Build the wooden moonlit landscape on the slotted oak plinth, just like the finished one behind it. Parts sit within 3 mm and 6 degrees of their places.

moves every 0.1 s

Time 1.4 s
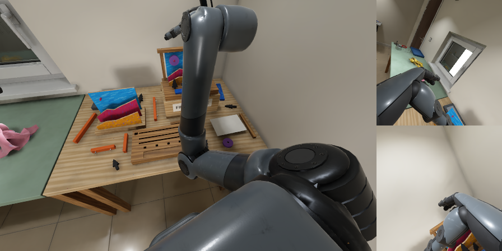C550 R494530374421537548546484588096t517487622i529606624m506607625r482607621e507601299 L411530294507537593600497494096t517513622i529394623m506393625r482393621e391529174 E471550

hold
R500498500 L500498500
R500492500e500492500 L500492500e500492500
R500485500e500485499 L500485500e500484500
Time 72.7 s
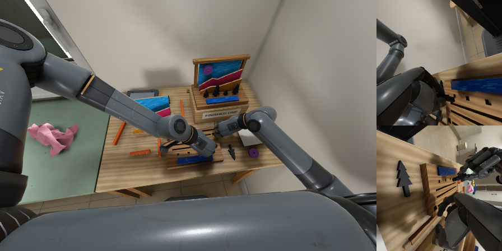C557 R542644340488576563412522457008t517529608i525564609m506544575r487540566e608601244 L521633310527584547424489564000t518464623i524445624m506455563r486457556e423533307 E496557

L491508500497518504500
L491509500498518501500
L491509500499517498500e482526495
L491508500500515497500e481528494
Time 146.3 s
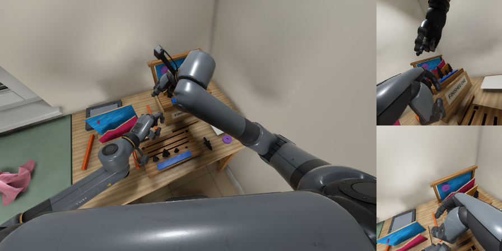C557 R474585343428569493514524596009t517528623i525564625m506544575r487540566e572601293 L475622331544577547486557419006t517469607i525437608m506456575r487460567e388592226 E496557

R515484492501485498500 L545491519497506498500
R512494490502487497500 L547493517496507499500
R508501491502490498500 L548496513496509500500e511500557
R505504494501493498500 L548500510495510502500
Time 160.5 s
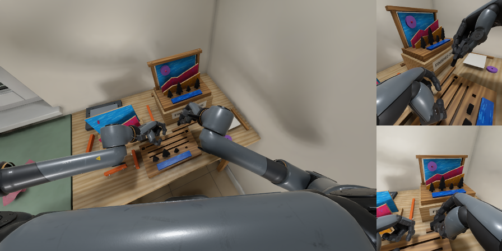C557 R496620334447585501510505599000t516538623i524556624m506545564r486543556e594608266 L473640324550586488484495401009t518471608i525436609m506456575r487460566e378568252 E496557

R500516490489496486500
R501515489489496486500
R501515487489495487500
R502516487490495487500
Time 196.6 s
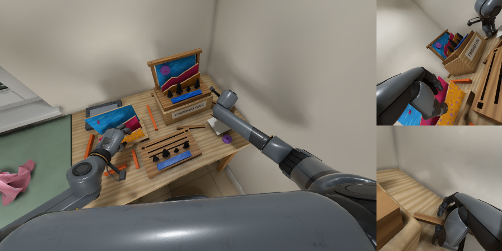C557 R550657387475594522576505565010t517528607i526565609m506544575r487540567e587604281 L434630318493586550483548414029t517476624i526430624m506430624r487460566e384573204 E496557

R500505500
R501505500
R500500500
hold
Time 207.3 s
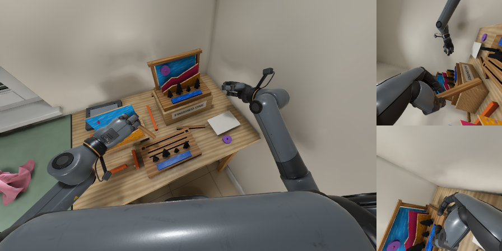C557 R538604370407516534537556574011t518527607i526566609m506544575r487540567e590613250 L446609321498558581420548464008t517464623i525440624m506439624r486457556e394585196 E496557

L467529487498493511500e522501472
L476529491498494509500e517503483
L486524495498496506500e511504491
L494518497499498504500e507504497
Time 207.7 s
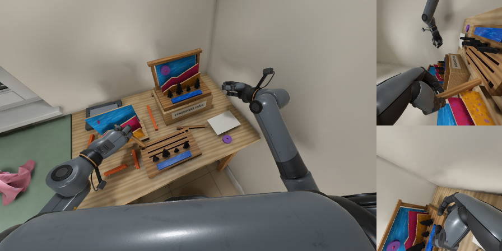C557 R538604370407516534537556574011t518527607i526566609m506544575r487540567e590613250 L437620318485559579418538456008t517464623i525440624m506439624r486457556e402586187 E496557

L498509499e503502499
hold
hold
hold
L501501501498499501500
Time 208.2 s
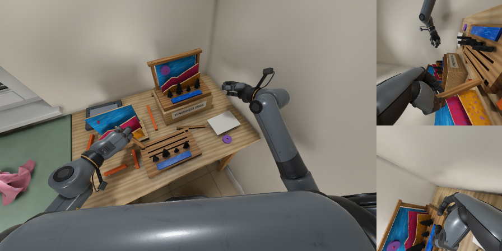C557 R538604370407516534537556574011t518527607i526566609m506544575r487540567e590613250 L436621318484559579418536456008t517464623i525440624m506439624r486457556e403586187 E496557

L501503501495497503500
L500504501494497503500
L500505501
L500504500
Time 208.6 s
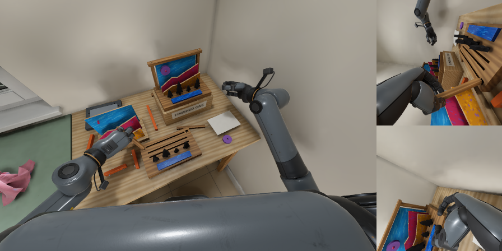C557 R539604370407516534537556574011t518527607i526566609m506544575r487540567e590613249 L437623318480563575418531451008t517464623i525440624m506440624r486457556e392578193 E496557

hold
L499500500
L498501501
L497501502
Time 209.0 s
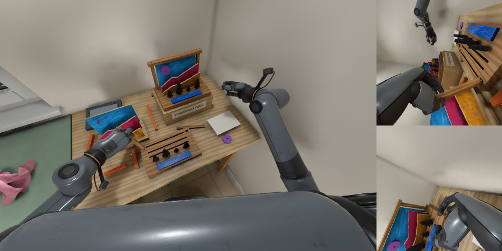C557 R538604370407516534537556574011t518527607i526566609m506544575r487540567e590613250 L436624318480563575418531451008t517464623i525440624m506440624r486457556e393579193 E496557

L497501501
L498500500500500501500
L501499499500500503500
L504499498501499504500
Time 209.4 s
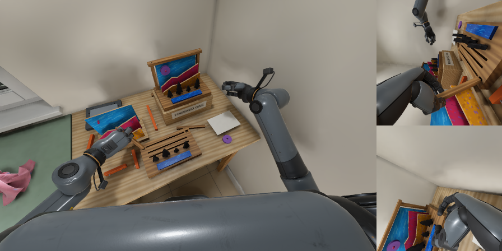C557 R538604370407516534537556574011t518527607i526566609m506544575r487540567e590613250 L435624318479563575418530451008t517464623i525439624m506440624r486457556e392578194 E496557

L505499498502499505500e494494505
L506499498502500506500e492493507
L506499498502500506500e491493509
L506499498502500505500e492493509
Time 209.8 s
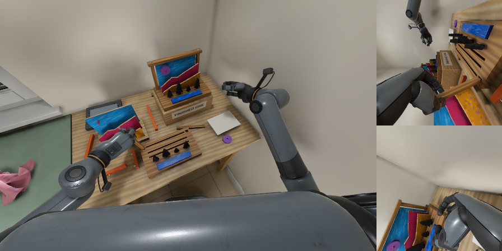C557 R538604370407516534537556574011t518527607i526566609m506544575r487540567e590613250 L438623318473559576416524451008t517464623i525440624m506440624r486457556e389576196 E496557

L506499498502500505500e493494508
L506499498502500505500e493495508
L506499498502500505500
L506500498502500505500
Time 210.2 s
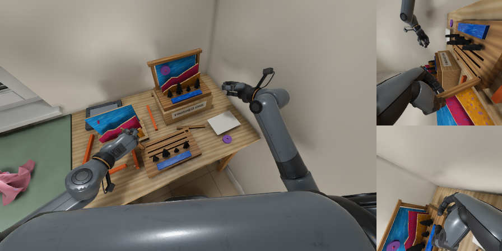C557 R538604370407516534537556574011t518527607i526566609m506544575r487540567e590613250 L441623317468554578414518452008t517464623i525440624m506440624r486457556e386573200 E496557

L505501498501500505500
L505500499501500505500
L506500498502500506500
L505500498502502505500e497498506
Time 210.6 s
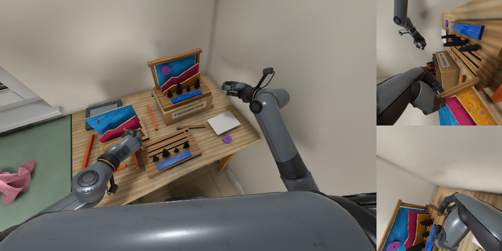C557 R538604370407516534537556574011t518527607i526566609m506544575r487540567e590613250 L443622316464549579413513453008t517464623i525440624m506440624r486457556e384574203 E496557

L503500499502508504500
L502501499501510503500
L503502498501505504500
L505502498502501504500i499513495m500510496
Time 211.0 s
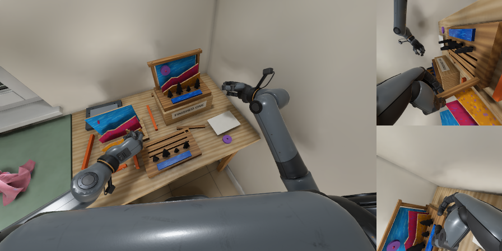C557 R538604370407516534537556574011t518527607i526566609m506544575r487540567e590613250 L445623315469545584408508461008t517464623i525440624m506440624r486457556e384572203 E496557

L506501498502499504500
L506501498501499505500
L505502498501499505500
L504503498501499503500
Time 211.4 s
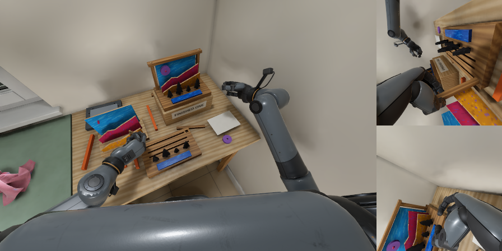C557 R538604370407516534537556574011t518527607i526566609m506544575r487540567e590613250 L447624315465541584408503460008t517464623i525440624m506440624r486457556e384574205 E496557

L504504498501498502500
L503505499501498502500
L503505499e502506502
L501504500500499500500e500503503
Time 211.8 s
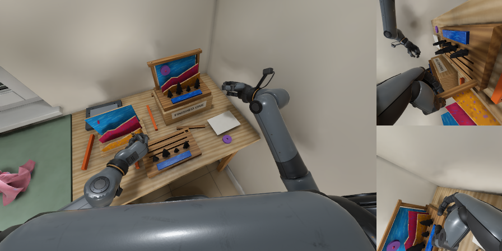C557 R538604370407516534537556574011t518527607i526566609m506544575r487540567e590613250 L448625314462539584409501458008t517465623i525440624m506440624r486457556e385577205 E496557

L500502500
hold
hold
L500500500t503483494i499509497m500507497
Lt501495499i500503499m500502499
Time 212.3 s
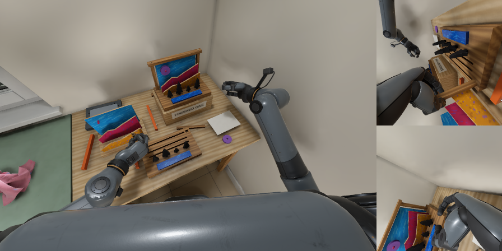C557 R538604370407516534537556574011t518527607i526566609m506544575r487540567e590613250 L448626314462539584409502458009t517465623i525440624m506440624r486457556e385578206 E496557

Lt500501500i500499500m500499500
Lt500501500i500499500m500499500
Lt500501500i500498500m500498500
Lt500502500i500498500m500498500
Lt500507500i501494500m500494500r500501502
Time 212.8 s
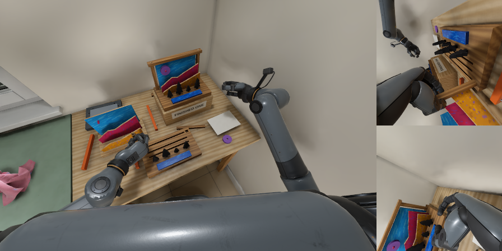C557 R538604370407516534537556574011t518527607i526566609m506544575r487540567e590613250 L448626314462540583409502458013t517467624i525438624m506438624r486457556e385578206 E496557

Lr500502506
Li500497500m500497500r500503506
Lr500502506
R499501499i500499500 L501499498r500501505
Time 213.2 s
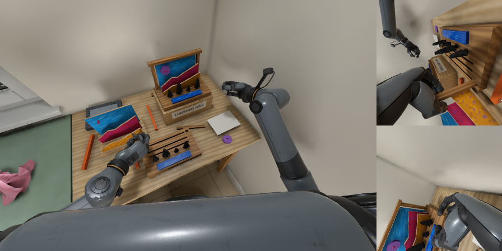C557 R538604370407516534537556574011t518527607i526566609m506544575r487540567e590613250 L448626314462539583409502458025t517474624i525433624m506433624r487460562e385578206 E496557

R497503498501499497500t500502500i500497499m500500499r500500499 L503496492r500500504
R495506496501497494500t499500500i500499500m500500501r500501500 L506493486
R493508494501495490500t500501500r500501500 L506493486
R491510493501493488500m500500501r500500501 L505495489
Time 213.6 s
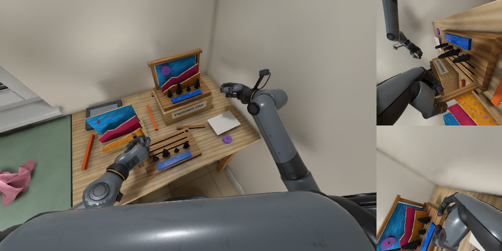C557 R536607368408524531539551577010t517528607i526564609m506544575r487541566e592613250 L450623310462540583409502458025t517474624i525433624m506433624r487460566e385575203 E496557

R489511493501492486500 L503497494
R489511494502492485500
R489511494502492485500
R489511493501492485500
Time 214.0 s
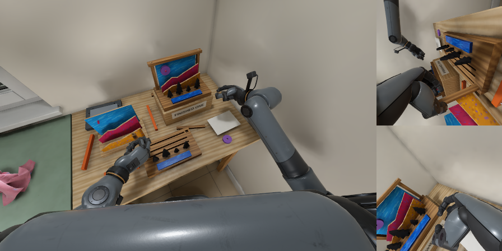C557 R533612365411540522539542582009t517528607i526564609m506544575r487540567e595610252 L451623308462539583409502458025t517474624i525433624m506433624r487460566e385574202 E496557

R490510493501492485500e510492510
R490510493502492485500
R489511494502492485500
R489511494502492484500
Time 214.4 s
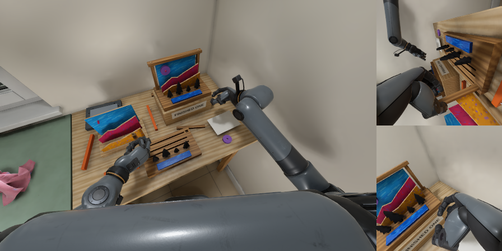C557 R528618362422562512537530588009t517528607i526564609m506544575r487540567e598607257 L451623308462539583409502458025t517474624i525433624m506433624r487460566e385574202 E496557

R489511494501492484500
R489512493501492485500
R490512493502492485500
R490512493502492485500
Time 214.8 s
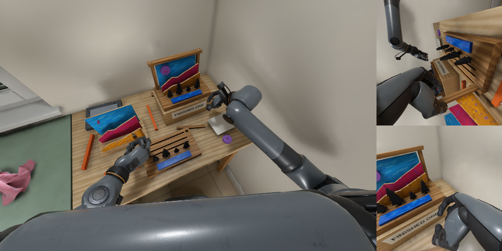C557 R524623358438578506532519593009t517528607i526564609m506544575r487540567e599605262 L451623308462539583409502458025t517474624i525433624m506433624r487460566e385574202 E496557

R489513494501492485500
R488514494501491485500
R488515493502491485500
R489515493502492485500
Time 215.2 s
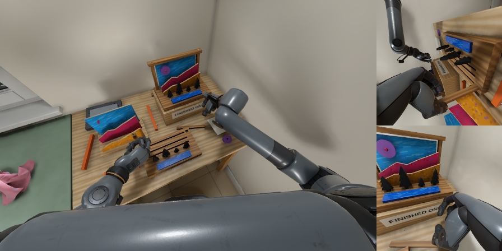C557 R520630355457590501523510597009t517528607i526564609m506544575r487540567e598604267 L451623308462539583409502458025t517474624i525433624m506433624r487460566e385574202 E496557

R489516493502492485500
R488519493501492485500
R487523492501492485500
R487527492501493487500e491501510
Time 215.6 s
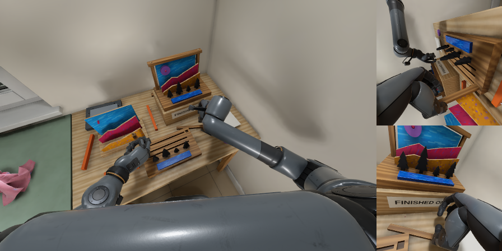C557 R515639352479598499513503599009t517528607i526564609m506544575r487540567e594604273 L451623308462539583409501458025t517474624i525433624m506433624r487460566e385574202 E496557

R489530492501496492500e492503503
R492530494e493506497
R495525496
R498517498500500500500
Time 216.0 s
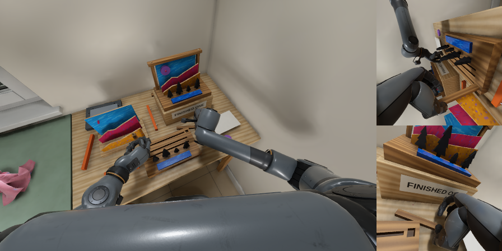C557 R512651350487599500510501600009t517528607i526564609m506544575r487540567e591606273 L451623308462539583409502458025t517474624i525433624m506433624r487460566e385574202 E496557

R499508499
hold
hold
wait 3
R501502500
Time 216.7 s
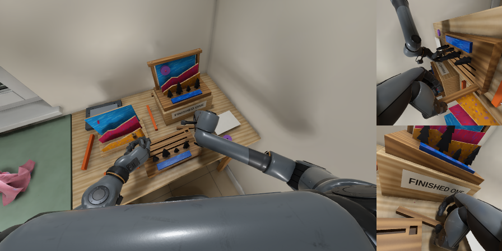C557 R512653350487599500509501600009t517528607i526564609m506544575r487540567e590607272 L451623308462539583409502458025t517474624i525433624m506433624r487460566e385574202 E496557

R501504500
R501506500
R500506500
R500505500
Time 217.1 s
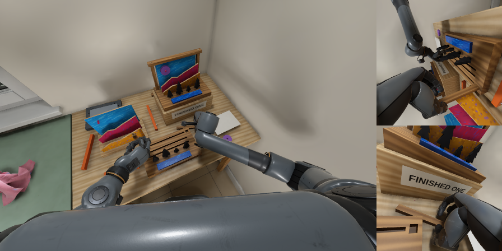C557 R512655350487599500509502600009t517528607i526564609m506544575r487540567e590607272 L451623308462539583409502458025t517474624i525433624m506433624r487460566e385574202 E496557

R500505500
R500505500
R500506500
R500506499
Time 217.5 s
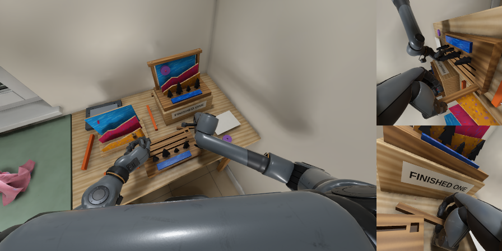C557 R512658350487599500509501600009t517528607i526564609m506544575r487540567e590608271 L451623308462539583409502458025t517474624i525433624m506433624r487460566e385574202 E496557

R500506499
R500505500
R500500500
hold
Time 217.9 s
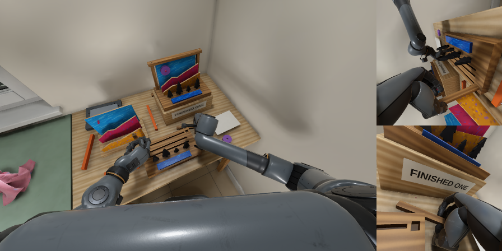C557 R512659350487599500509501600009t517528607i526564609m506544575r487540567e590608271 L451623308462539584409502458025t517474624i525433624m506433624r487460566e385574202 E496557

hold
hold
hold
Ri500501500
hold
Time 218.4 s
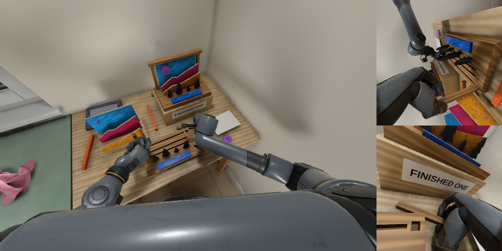C557 R512659350487599500509501600009t517528607i526564609m506544575r487540567e590608271 L451623308462539583409502458025t517474624i525433624m506433624r487460566e385574202 E496557

R500500500500501497500
R498499500500501492500
R496498500501500489500i500501501
R495499500501500487500
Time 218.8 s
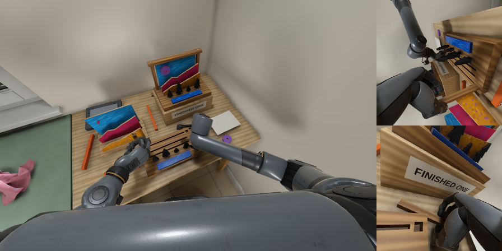C557 R512658350499600501510499599010t517528607i526565609m506544575r487540567e586608274 L451623308462539583409502458025t517474624i525433624m506433624r487460566e385574202 E496557

R497501499501501490500i500499500
R499501499500500495500i500499500
hold
R500501500500500500500
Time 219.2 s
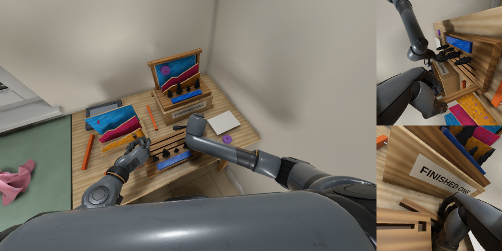C557 R511658349506600501511498599009t517528607i526564609m506544575r487540567e583609276 L451623308462539583409502458025t517474624i525433624m506433624r487460566e385574202 E496557

hold
Rt500504500i500495500
hold
Ri500495500
Rt500502500i500495500
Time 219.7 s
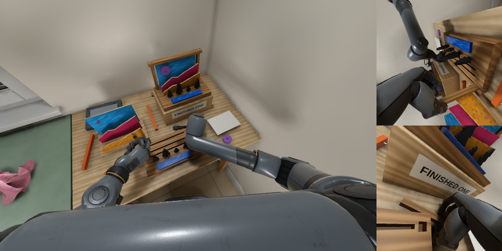C557 R511658349506600502511498599004t517531607i525560609m506544575r487540567e583609276 L451623308462539583409502458025t517474624i525433624m506433624r487460566e385574202 E496557

Rt500499500i500500501
Rt500500499i500498499m500500499r500500499
Rt501504498i500495497m500500497r500500497
Rt501507497i499493496
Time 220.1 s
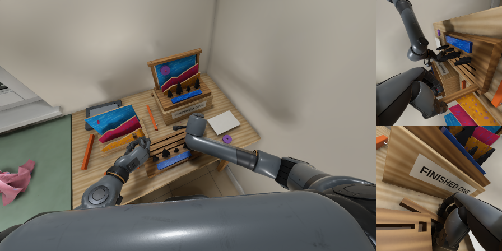C557 R511659349506600502511498599004t517531607i525558609m506544575r487540567e583609276 L451623308462539583409502458025t517474624i525433624m506433624r487460566e385574202 E496557

R500498501m500500497r500500497
R500494501t501508497i499492496m500500497r500500497
R500487502m500500497r500500497
R500481503m500500497r500500497
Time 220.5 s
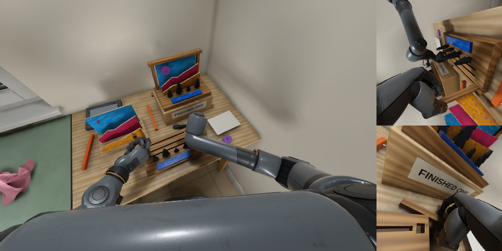C557 R511657350506600501511498599002t517532606i525557608m506544571r487540563e583608277 L451623308462539583409502458025t517474624i525433624m506433624r487460566e385574202 E496557

R500473503t501508497m500500497r500500497
R500463502m500500497e502494509
R500459500i499491496m500500497r500501497e502493511
R500462500e500494510
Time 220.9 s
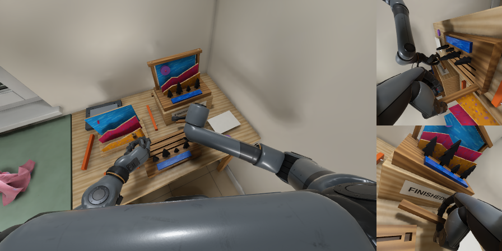C557 R511641351506600502511498599002t517532607i525557609m506544566r487541559e584606280 L451623308462539583409502458025t517474624i525433624m506433624r487460566e385574202 E496557

R500470500m500500497e499495508
R500478500m500501498r500501499
R500488500
hold
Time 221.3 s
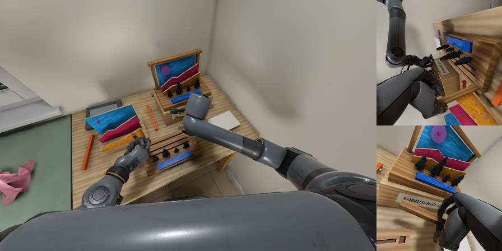C557 R511631350506600501511498599002t517532607i525557609m506545564r487542557e583605283 L451623308462539583409502458025t517474624i525433624m506433624r487460566e385574202 E496557

hold
hold
B496500506
B486500521
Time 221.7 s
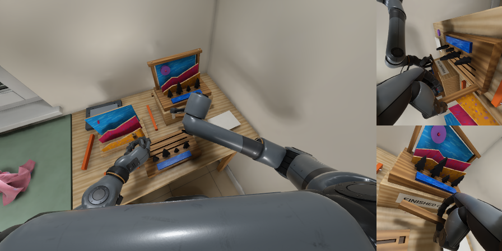C557 R511631351506600501511498599002t517532607i525557609m506545564r487542557e583605282 L451623308462540583409502458025t517474624i525433624m506433624r487460566e385574201 E496557

B474499539
R499497496 L499498495 B468498550
R498497496 B469499547
B478499531
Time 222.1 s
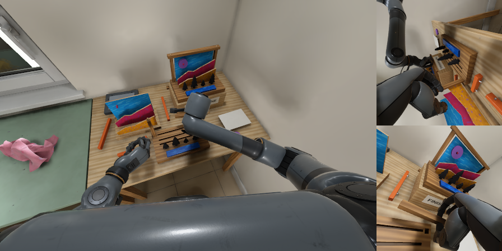C557 R511631351506600502511497599002t517532607i525557609m506545564r487542557e584605284 L451622308462539584409502458025t517474624i525433624m506433624r487460566e385574203 E496557

B491500512
R503503505 L502502506
hold
hold
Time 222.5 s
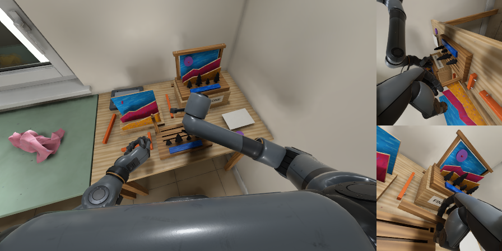C557 R511632350506600501511498599002t517532607i525557609m506545564r487542557e583605282 L451623308462540583409501458025t517474624i525433624m506433624r487460566e385574201 E496557

hold
hold
hold
hold
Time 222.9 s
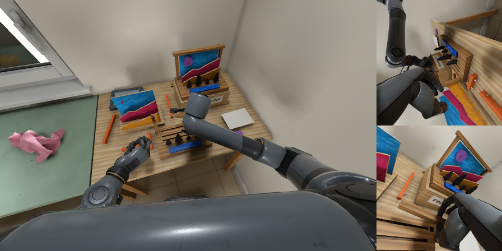C557 R511631351506600502511498599002t517532607i525557609m506545564r487542557e583605283 L451623308462539583409502458025t517474624i525433624m506433624r487460566e385574202 E496557

hold
hold
R493493501497499502500 L506498499502500497500
R485486504494498503500 L512496499503501493500t500502500i500498501m500498501
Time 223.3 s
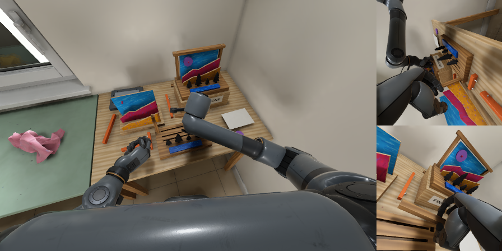C557 R511631351506600501511499599002t517532607i525557609m506545564r487542557e582605284 L451622308462539584409502458025t517474624i525433624m506433624r487460566e386575202 E496557

R478480507490497504500 L517493499504501490500
R473477509487497505500 L522492499506501487500i500498500m500498500
R469476509485497506500 L525491499507502485500
R469477508483497506500 L525491499508502484500
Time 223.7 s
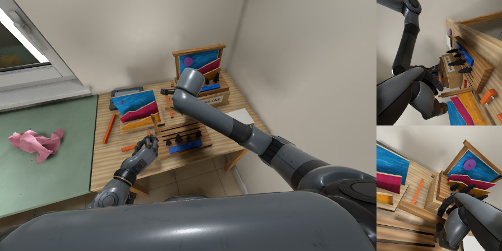C557 R498621354498598482506518598002t517532607i525557609m506545564r487542557e570602293 L461619308471538588411524460029t516476624i526431625m506431624r487460566e389581200 E496557

R470479507483498506500 L524491500508503484500
R470481507483499505500t502508497i499491494r500501499e467481522 L522492500508504484500
R472484506483499504500e474474524 L519493500508504484500
R473485505482499504500e480469525 L515494500507504484500
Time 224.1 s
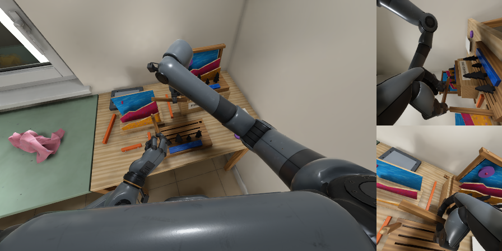C557 R487613355493591459502541591002t517532607i525557609m506545564r486543556e556593303 L470616307482533593417546468029t516476624i526430625m506431624r487460566e389585206 E496557

R474486504482500504500e483467523 L512494501507505484500
R475487503483501504500e482467520 L509495501508506484500
R476488502483501504500e481468516 L506496500508506484500
R477488500482501504500e478469513 L505496500507506484500
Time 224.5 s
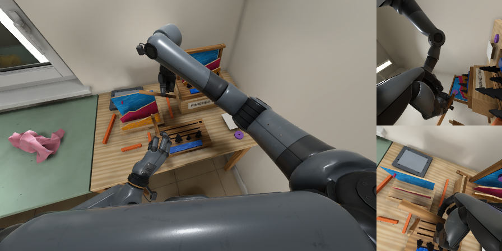C557 R474606356488574434499567574002t517532607i525557609m506545564r486543556e547579312 L476613308498523597431570482029t516476624i526430625m506431624r487460566e387587215 E496557

R478488497482502503500e477471509 L506495501507505484500
R480488495483503503500e478473507 L506494501507504484500
R483488493483503503500e481475504 L507494501507504484500
R487488490483504502500e485480502 L508494502507504484500
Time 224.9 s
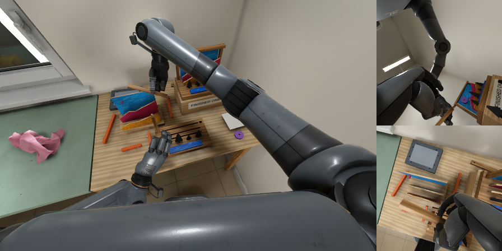C557 R466601354483555419498582556002t517532607i525557609m506545564r486543556e537566315 L478610308508512599447584494029t516476624i526430625m506431624r487460566e389592220 E496557

R493489485483506501500e496490502 L509494503507504484500
R499490481484507501500e510501502 L510493503508504484500
R508494477485508500500e527511502 L511492505508504485500
R517499472485510499500e542518502 L511493507508504486500
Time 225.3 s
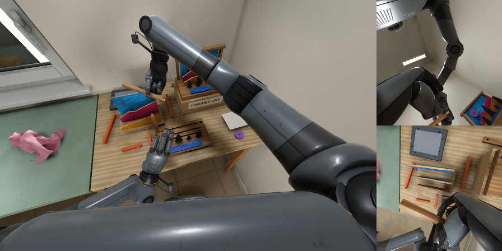C557 R463596346474533409501594534002t517532607i525557609m506545564r486543556e541566316 L483607309515498599469595507029t516476624i526430625m506431624r487460566e395600226 E496557

R526505468486511498500e556518500 L510494509507504487500
R532509467487512496500e562510498 L508495510506505489500
R532512469489511496500e557507494 L505496509505504493500
R528512474491509496500e546508490 L502497507503503496500
